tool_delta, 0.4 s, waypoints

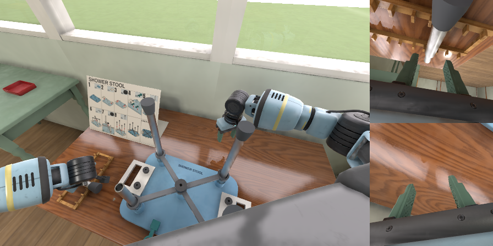R 193 543 407, 2 100 0, -94 2 -34, 60. L -437 579 229, -61 77 19, -30 0 -95, 46. Base. Camera 653, 0 74 67, 100 0 0

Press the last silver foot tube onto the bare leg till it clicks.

R500500500 L530500537501500501500 B500500500
